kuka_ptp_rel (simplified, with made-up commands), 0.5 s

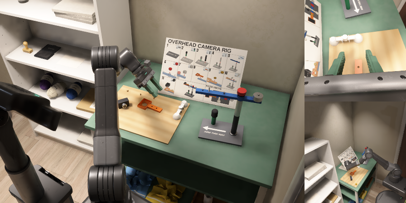R joints -36 62 60 -39 86 -48, 642 186 130, 8 -71 -70, -99 -11 0, 46. Torso joints 415. Camera -343 -483 1143, 60 43 -67, 56 -83 -3

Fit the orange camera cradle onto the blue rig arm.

PTP_REL {A1 -1.22, A2 5.82, A3 -4.17, A4 2.59, A5 0.84, A6 3.88}
